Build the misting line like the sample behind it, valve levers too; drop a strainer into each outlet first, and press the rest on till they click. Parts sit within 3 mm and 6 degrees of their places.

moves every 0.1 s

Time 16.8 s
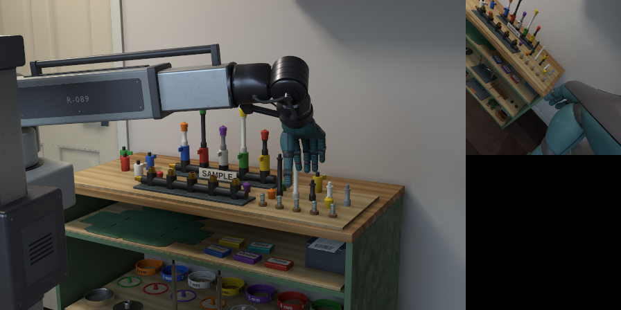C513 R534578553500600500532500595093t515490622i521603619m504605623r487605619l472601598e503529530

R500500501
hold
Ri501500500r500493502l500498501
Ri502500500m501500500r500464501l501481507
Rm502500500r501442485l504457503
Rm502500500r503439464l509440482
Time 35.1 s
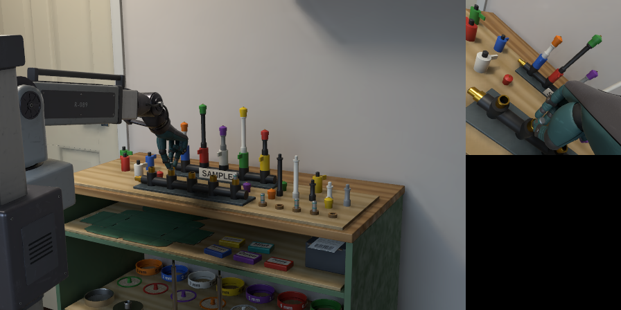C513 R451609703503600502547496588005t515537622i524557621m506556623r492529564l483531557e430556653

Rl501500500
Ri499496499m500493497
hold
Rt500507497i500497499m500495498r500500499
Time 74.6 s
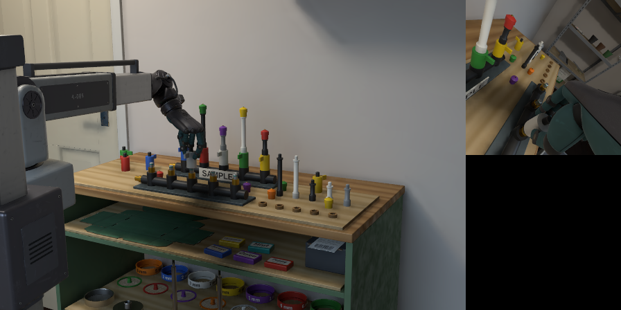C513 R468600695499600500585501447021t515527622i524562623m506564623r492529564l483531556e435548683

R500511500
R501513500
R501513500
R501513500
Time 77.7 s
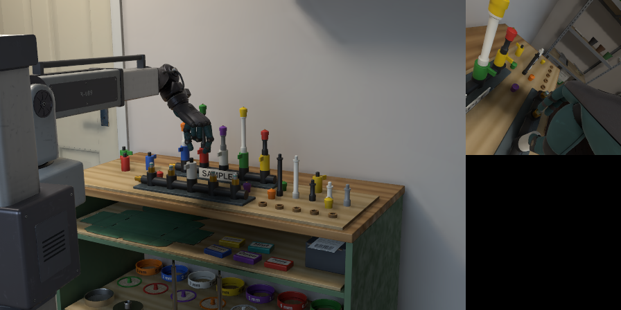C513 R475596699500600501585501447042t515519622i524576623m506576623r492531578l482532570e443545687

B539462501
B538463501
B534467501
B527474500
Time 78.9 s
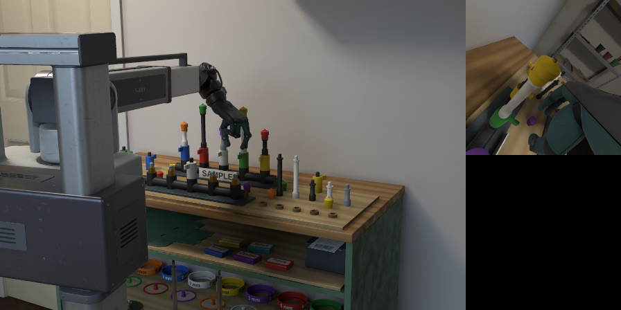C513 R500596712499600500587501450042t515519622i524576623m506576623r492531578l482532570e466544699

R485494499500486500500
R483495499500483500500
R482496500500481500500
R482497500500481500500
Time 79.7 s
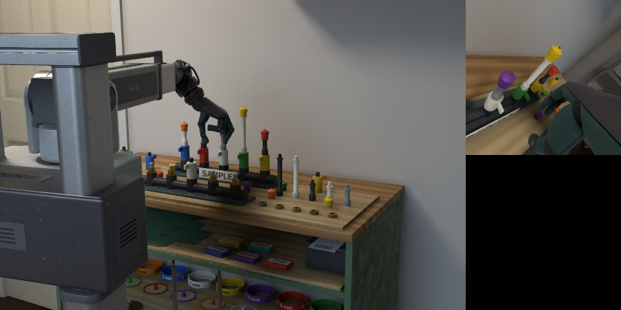C513 R484592712500600500600500501042t515519622i524576623m506576623r492531578l482532570e450542684

R483500504500480501500
R483499504500481500500
R483499505500481500500
R483500506501481500500
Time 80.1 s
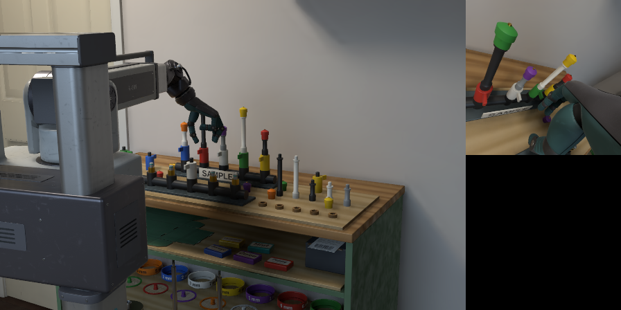C513 R476592713500600499595500530042t515519622i524576623m506576623r492531578l482532570e445541678

R483500507501481501500
R484500507500481501500
R484500508500481500500
R484501508500481500500
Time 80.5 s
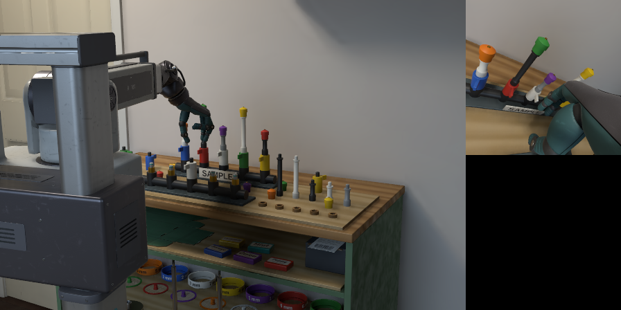C513 R468592716501600499583500556042t515519622i524576623m506576623r492531578l482532570e442541674

R485501509501481501500
R485501510501481501500
R485501510500481501500
R485501511500481500500
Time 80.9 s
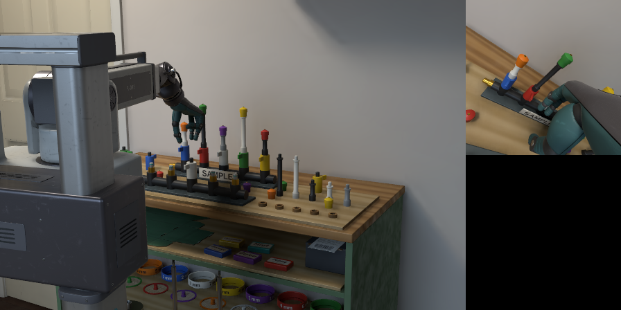C513 R461592720500600499563500577042t515519622i524576623m506576623r492531578l482532570e442541672

R485501512501481500500
R485501512501480501500
R486501513500480501500
R487502514500481501500
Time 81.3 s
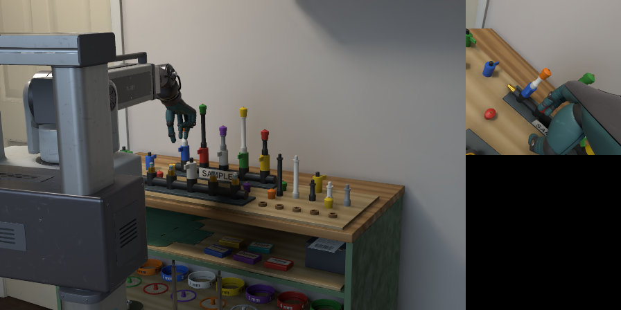C513 R454593725501600500538500593042t515519622i524576623m506576623r492531578l482532570e442542674

R486502515500481501500
R486502515500481501500
R487502516500481501500
R487502517501481501500
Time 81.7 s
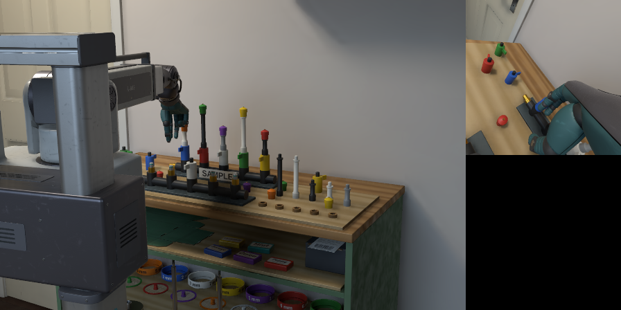C513 R448593731501600499510501599042t515519622i524576623m506576623r492531578l482532570e443542679

R487503517501481501500
R487504517500480500500
R487504518500480500500
R488503520500481501500
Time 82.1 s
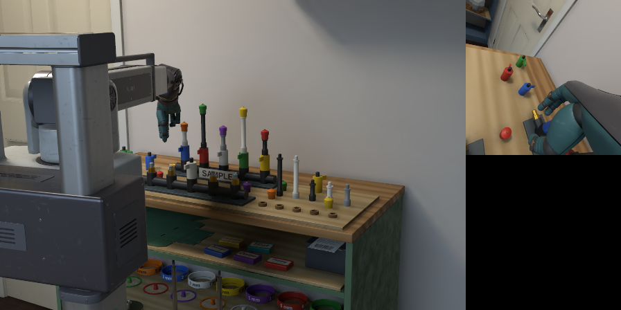C513 R441595739501600500481500598042t515519622i524576623m506576623r492531578l482532570e445544688

R488504520500481501500
R488504520500481501500
R488505521500481501500
R489505522500481501500
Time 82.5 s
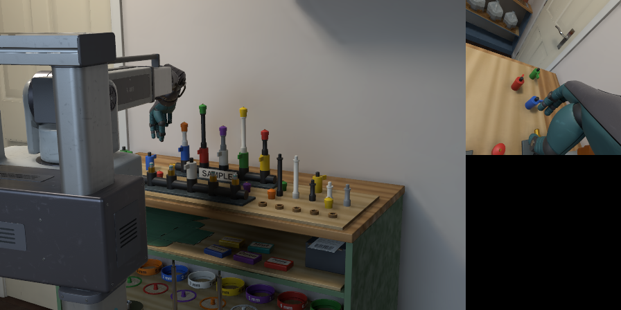C513 R435597747501600500454501589042t515519622i524576623m506576623r492531578l482532570e447545700

R489506523500481500500
R489506523501481500500
R489507524501481501500
R489509524500481501500
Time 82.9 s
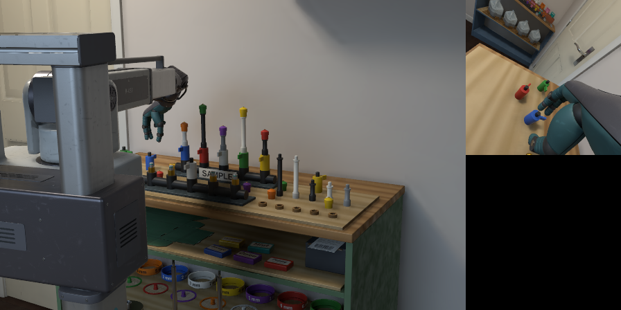C513 R430600757501600500430500572042t515519622i524576623m506576623r492531578l482532570e448548715

R490512525500481500500
R490515524500482500500
R492519520500485501500
R495520514500490501500
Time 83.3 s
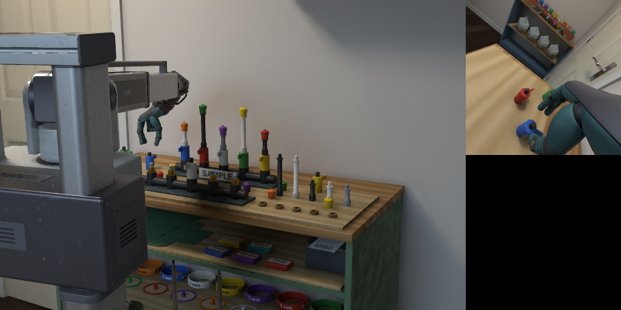C513 R425606767501600500414500551042t515519622i524576623m506576623r492531578l482532570e448554732

R498512507500495500500
R500504502
hold
hold
hold
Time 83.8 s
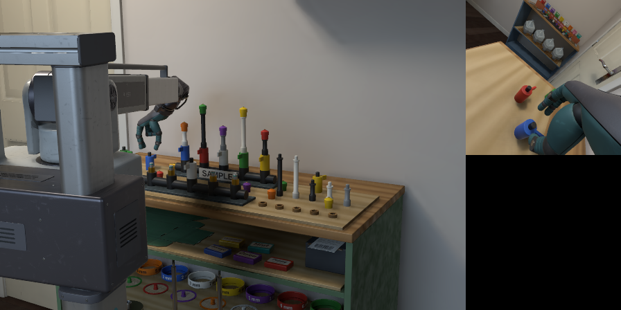C513 R424610769501600500412501547042t515519622i524576623m506576623r492531578l482532570e447557735

hold
R502499499
hold
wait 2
R500512500t500503500i500494500m500497500
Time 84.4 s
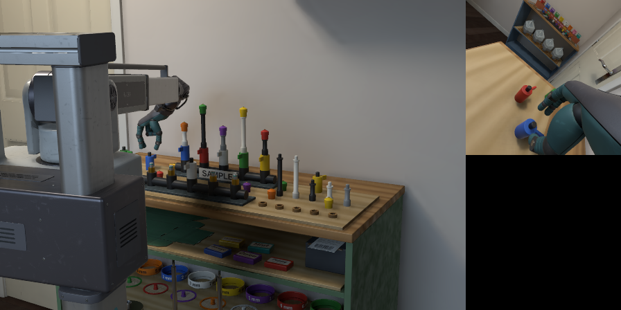C513 R424609769501600500412501547042t515519622i524576623m506576623r492531578l482532570e447556735

R500525499t500505500i500492500m500495500
R501527499i500492500m500495500
R501521499t500504500i500492500m500495500
R501512500t500504500i500493499m500495500
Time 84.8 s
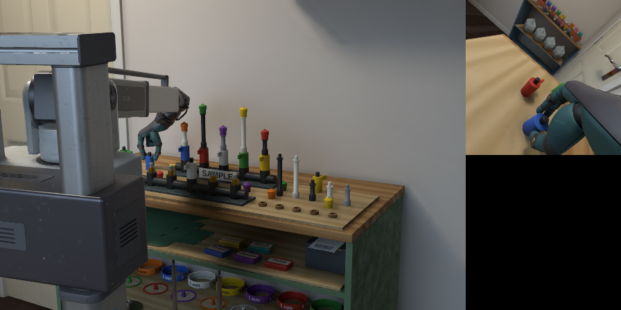C513 R424620769501600500412501547030t515524622i524567623m506571623r492531578l482532570e447565735

Rt500504500i500493499m500495500
Rt499500500i499499500m500495500
Rt500499500i499500500m500495500
Rt500502500i499499500m500499500
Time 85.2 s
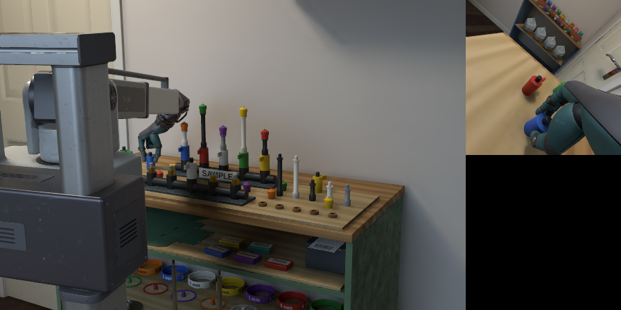C513 R424621769501600500412501547026t515524622i524564623m506565623r492531578l482532570e447566735

Rt501514496i499493498m500496498r500500498l501500499
Rt502523492i499489497m500492496r500499496l502499496
Rt502523492i498489497m500490496
Ri498488497r500499496l502499496
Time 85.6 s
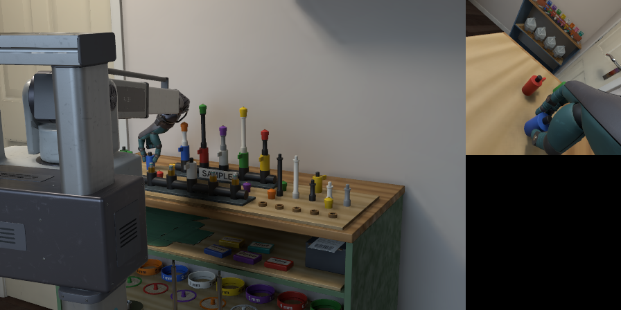C513 R424621769501600500412501547022t515527622i524563623m507565623r492531575l483531567e447566735

Rt503522493m499489496r500499496l501499496
Rt503523492i498487497r500499496l501499496
Rr500499496l501499496
Rt503524491m500488495r500499496l501500497
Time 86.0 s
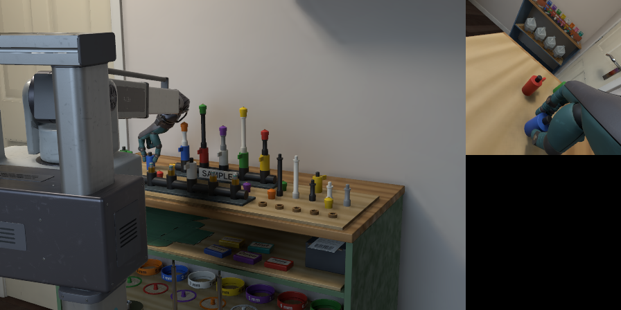C513 R424621769501600500412501547022t515527622i524562623m506565623r492529571l484530562e447566735

Rr500499496l501500497
R501499499t504526490i498487496r500499496
R501496499m499488495r500499496l500501498
R501492499t504527490i498486496r500500496
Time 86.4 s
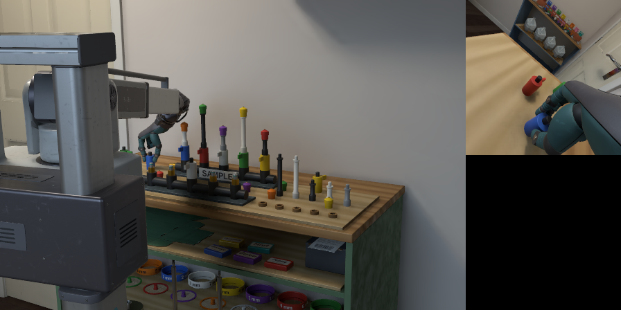C513 R424620769501600500412501547022t515527622i524562623m507565623r492528567l484530558e447566734

R501490498501504500500t504527489l500501499
R501490495501509500500
R502490491500513500500t504528489i497485496m499487494r500500497
R503490489500517501500m499486494
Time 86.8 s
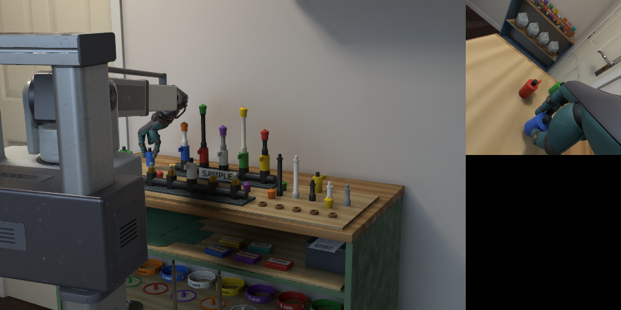C513 R425616767501600501418500557022t515527622i525563623m506565623r492528565l483531557e446562729

R503491488500519501500t504529488i497484495
R503492488500519500500
R503493488500519500500
R502494488500519500500
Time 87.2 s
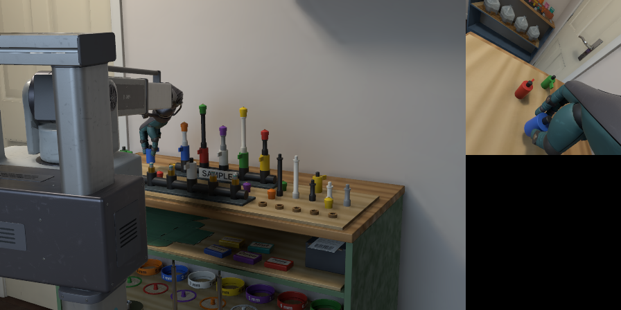C513 R426612761500600501437500578021t515527622i525562623m506564622r492528564l483531557e443559717

R502494488500519500500
R502494488500519500500
R503494488500519500500
R503494488500519500500
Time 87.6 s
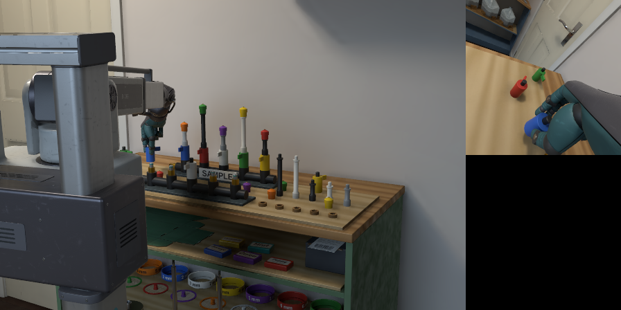C513 R427610756500600501462499593021t515527622i525562623m506564622r492528564l483531556e438557707

R503494488500519500500
R503494489500519500500
R503495489500519500500
R502495488500519500500
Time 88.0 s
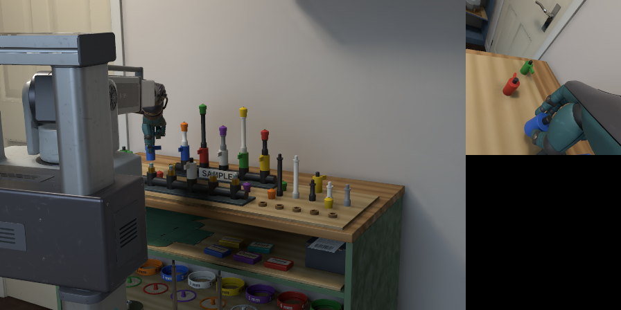C513 R428607751500600501490499599021t515527622i525562623m506564622r492528564l483531557e433555699

R503495488500519500500
R503495488500519499500
R503495489500519499500
R503495489500519500500
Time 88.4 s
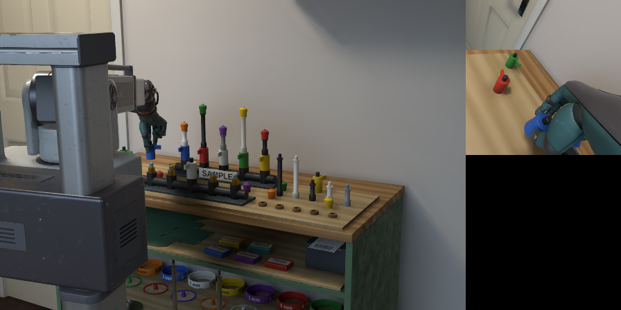C513 R429605746501600502518498598021t515527622i525562623m506564622r492528564l483531557e426553692

R503495488500519500500
R503495488500519500500
R503496488500519500500
R502496489500519500500
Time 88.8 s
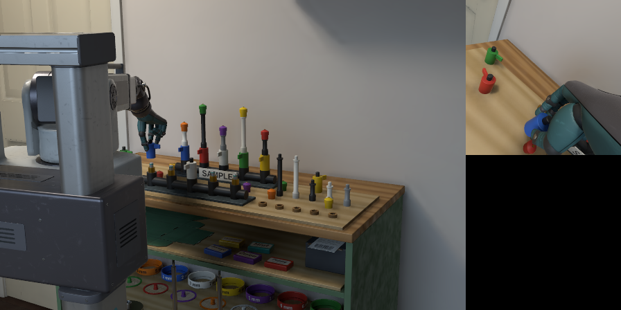C513 R430603741501600502545498589021t515527622i525562623m506564622r492528564l483531557e421551688

R503496489500519500500
R503496489500520500500
R503496488500519500500i496483495r499501498
R503496488499519500500
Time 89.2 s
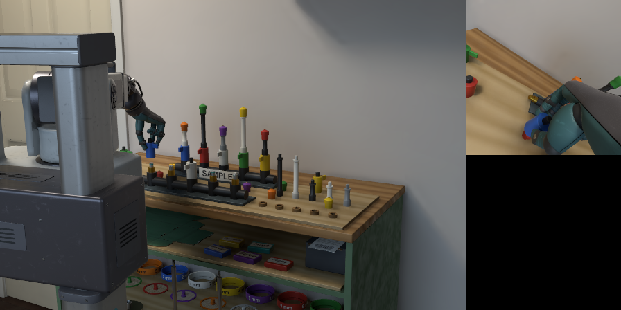C513 R431601736501600503569497572021t515527622i524562623m506564622r492528564l483531556e415550687

R503496489499519500500
R502496489500519500500
R503496488500519500500
R503497489500519500500
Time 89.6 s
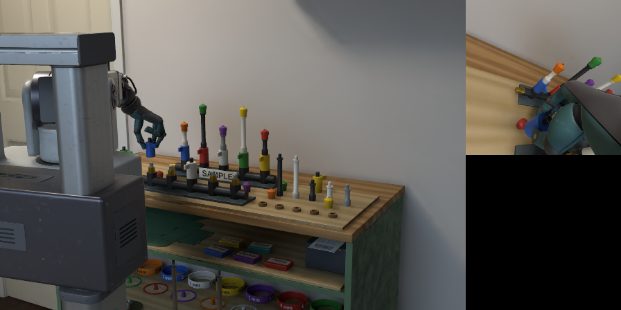C513 R432599730501600503587497550021t515527622i523562623m505564622r492529564l483531556e411548687

R503497489499519500500
R503497489499519501500
R503497489500519501500
R503498489500519500500
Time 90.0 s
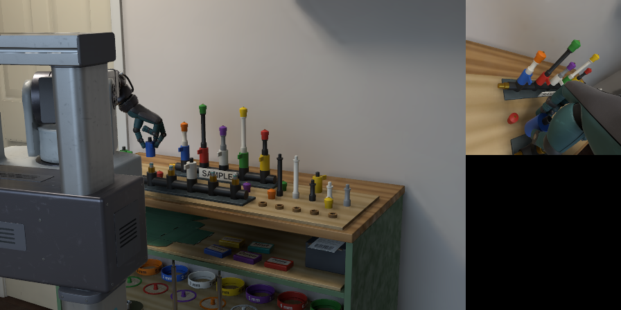C513 R432598725501600503597498523021t515527622i523562623m505564622r492529564l483531556e409547689

R503498488499519500500
R503498488499519500500
R503498489499519500500
R503498489500519500500
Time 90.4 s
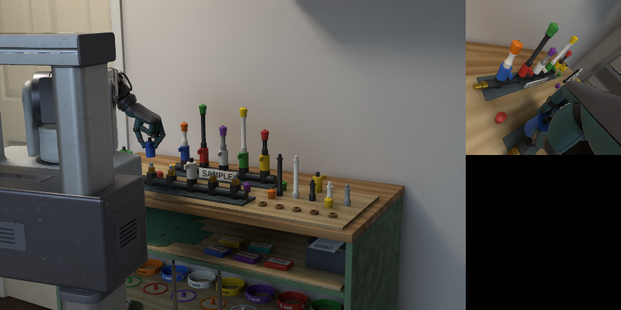C513 R433597720502600502600498494021t515527622i523562623m505564622r492529564l483531556e408546692

R503498489500519500500
R503499489499519501500
R503501489499518501500
R503502489500518500500
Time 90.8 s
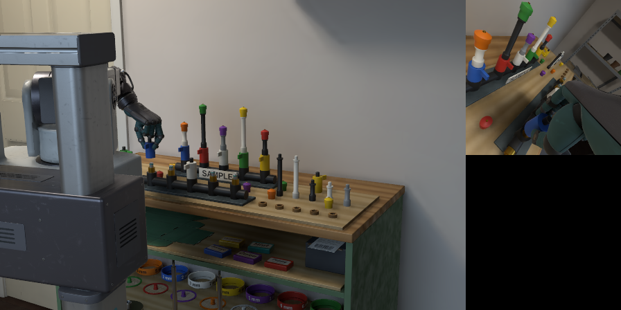C513 R434597715502600502594499466021t515527622i523562623m505564622r492529564l483531556e409546695

R503505491500515500500
R502507494499511500500
R502505497499506500500
hold
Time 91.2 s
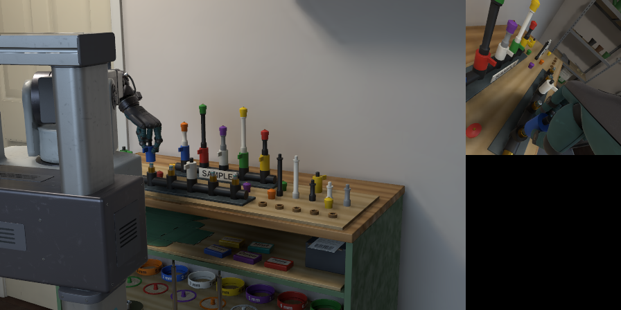C513 R435599712503600501587498451021t515527622i523562623m505564622r492529564l483531556e410548697

hold
hold
R501501501500501501500
R502503502
R502508502
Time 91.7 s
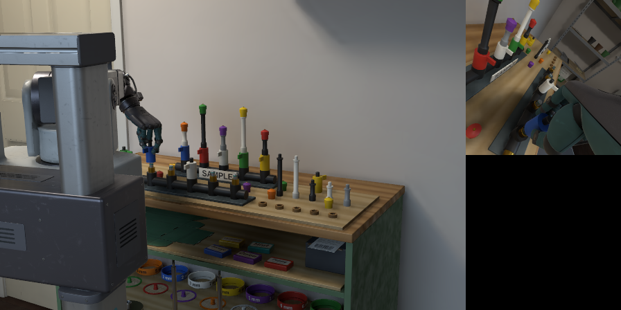C513 R435600712502600501586499450021t515527622i523562623m505564622r492529564l483531556e411548698

R501512501499500501500
R501513501
R501512501
R501513500
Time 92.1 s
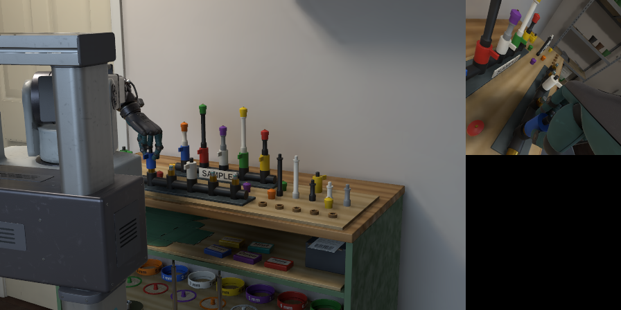C513 R435605713501600500586499449021t515527622i523562623m505564622r492529564l483531556e411553699

R501513500
R501514500
R501515500t503529488
R501513500
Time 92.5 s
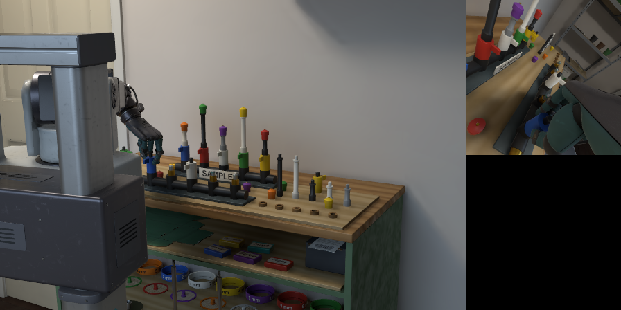C513 R435608713501600501586499450021t515527622i523562623m505564622r492529564l483531556e411556699

Ri498485496
hold
hold
R500506500500500500500t501516495i499493498m500494497r500500499
R500502500t500500501i499500500m500500501r500500499l500500499
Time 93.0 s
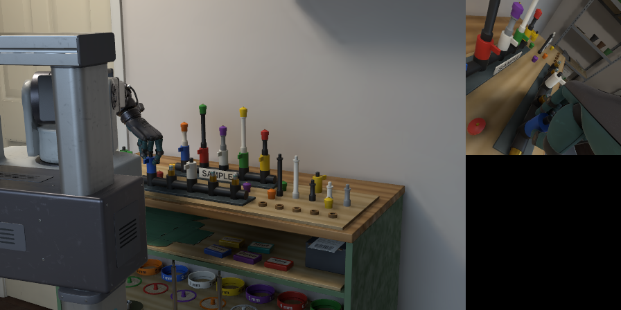C513 R435608713501600501586500449022t515526621i524562623m505564622r492529564l483531556e411556699

R501499501t500499500i500501500m500501500r499500500l499500500
R501497500r499500500l500500501
R500497500t500500499i500501500m500500499r500501500l501500501
R501496500t500499499m500501499r501500500l501500500
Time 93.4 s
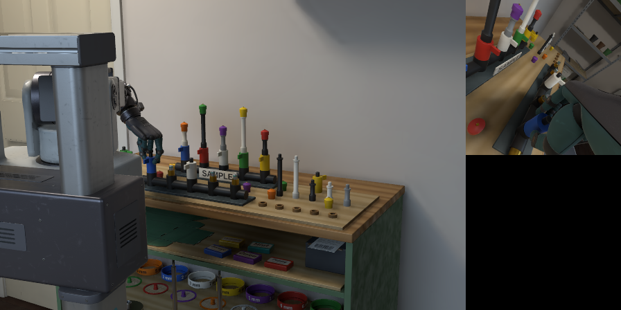C513 R435608713501600501586499450026t515524621i524565623m505566622r492529565l483531556e411555698

R501493500t500496500i499505500m500504500l501500501
R501488500t500493500i499512499m500510500r500501504l500500506
R501476501t500494501i500511500m501509501r499501506l500499507
R500468503500499500500t500498501l500501509
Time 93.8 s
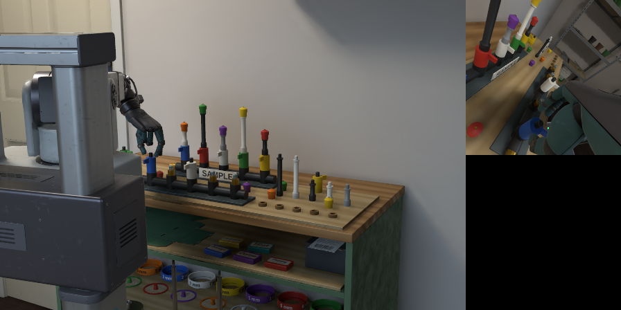C513 R435600713501600501586499450042t515518622i523575623m506575622r492530570l483530562e411550698

R493475515500493500500i501502500r499500503l500501505
R485488529500487501500t500501500r500501503
R481498537500484501500r500501503l500501502
R480504539500483500500r500501503l500501502
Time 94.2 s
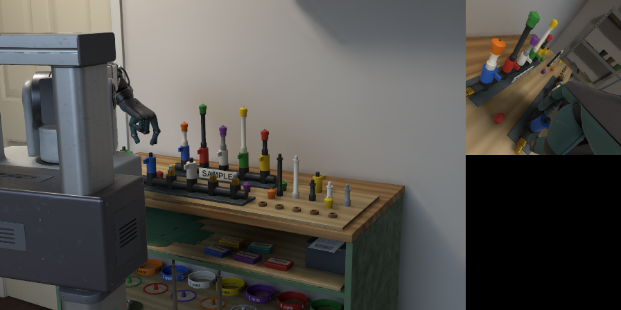C513 R428595725501600501594500467042t515519622i524576623m506576623r492531574l482532566e405544704

R479508540500483500500r500501503l500501502
R479509540500483501500l500501502
R479510540501482501500r500500502l500500504
R480511540501482501500
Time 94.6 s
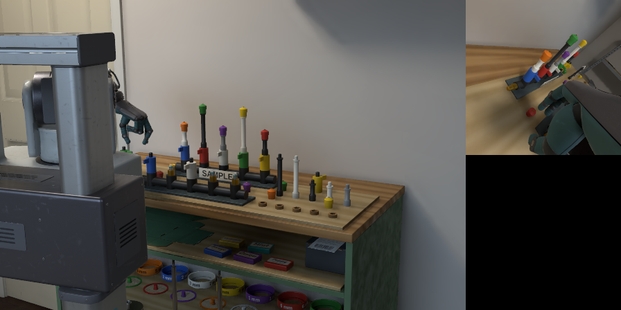C513 R418599742500600500600500492042t515519622i524576623m506576623r492531577l482532569e396547715

R479512540501483500500
R479513540501483500500
R479515539500482501500
R480516537500483501500
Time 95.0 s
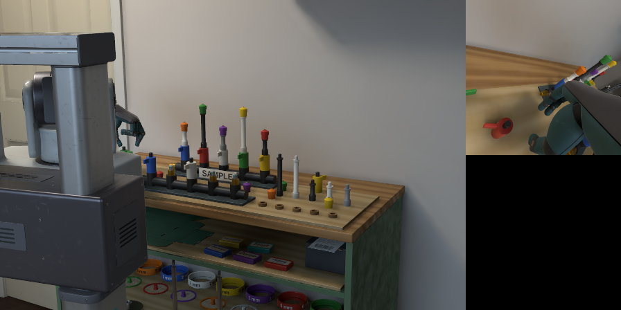C513 R408605759500600499598500518042t515519622i524576623m506576623r492531578l482532570e388551725

R484517530501487501500
R490516521501491501500
R496510511501495500500
hold
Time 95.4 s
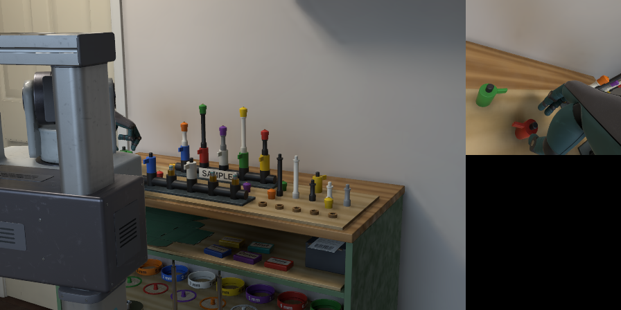C513 R403610766500600500596500529042t515519622i524576623m506576623r492531578l482532570e385557731

hold
hold
R501512500t500503500i500497500m500497500
R500524500t500505500i500495500m500496500
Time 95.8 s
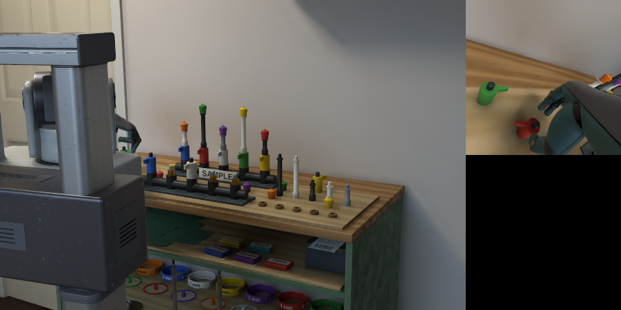C513 R403613766500600500596500529040t515520622i524575623m506575623r492531578l482532570e385559731

R500526500501500500500m500496500
R500521499t500504500i500496500m500496500
R501511499t500504500i500496500m500496500
R501504500t500504500i500496500m500496500
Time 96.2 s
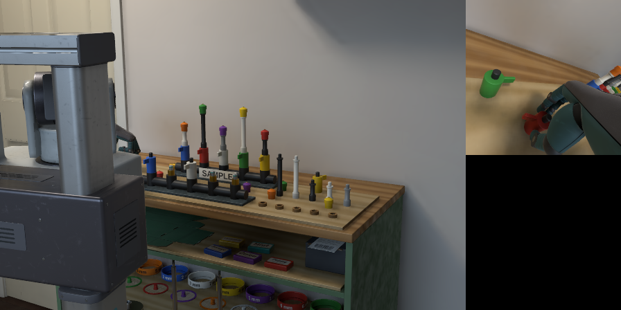C513 R403621766500600501596499529029t515525622i524569623m506569623r492531578l482532570e384566730

Rt500504500i500496500m500496500
Rt500504500i500495500m500496500
Rt500499500i500495500m500501500
Rt501511497i499496499m500496499r500500498l501500499
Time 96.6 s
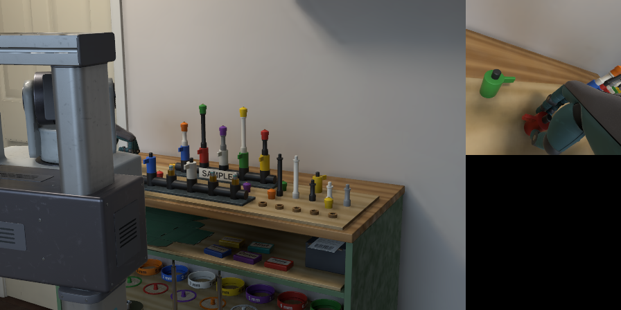C513 R403621766500600501596499529026t515526622i524566623m506567623r492531578l482532570e384566730

Rt502522492i498491498m499490497r500499496l501499497
Rt503524491i498491497m499490496l502499496
Rt502520492r500499496l502499496
Rt502521493i499488497m500489496r500499496l502500496
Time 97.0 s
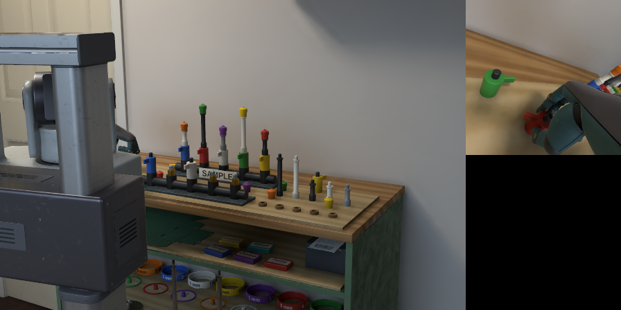C513 R403621766500600501596499529022t515529621i523567623m505567622r492530574l483531565e384566730

Rt502520493r500499496l501499496
Rr500499496l501499496
Rr500499496l500499496
Rr500499496
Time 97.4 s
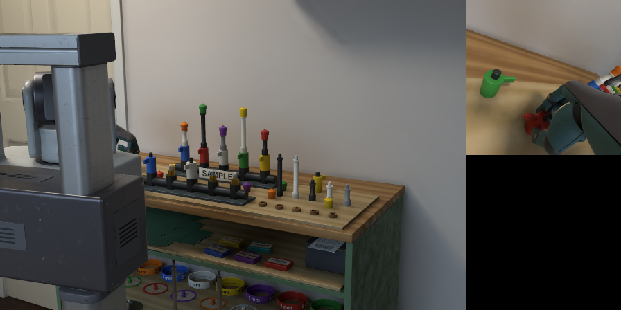C513 R403621766500600501596499529022t515529622i524566623m506566623r492529569l484530560e384566730

R501499500r500499496
R501496500r500499496l501501499
R501492499500499500500
R504488497500496500500
